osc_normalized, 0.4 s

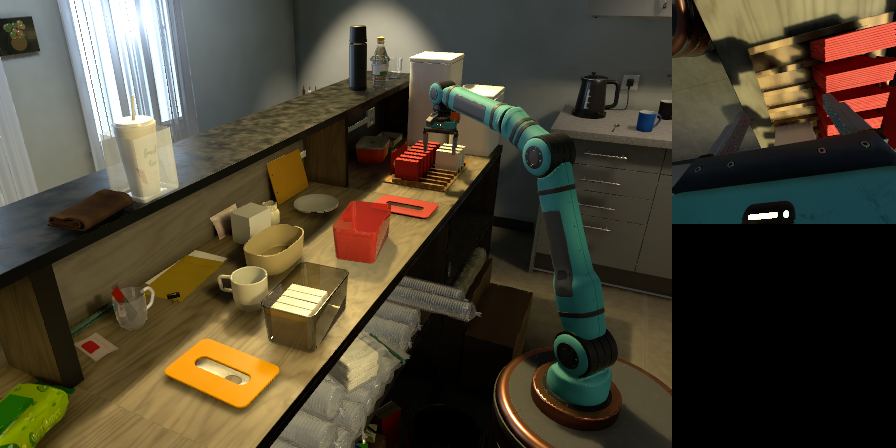R 521 -651 140, 0 1 -100, 96 -29 0, 102. Base. Camera 553 1386 774, 17 -89 -43, -98 -18 -2

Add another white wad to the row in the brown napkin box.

[-0.151, -0.497, -0.002, -0.011, -0.001, -0.013, -0.86, 0.000, 0.000, 0.000]
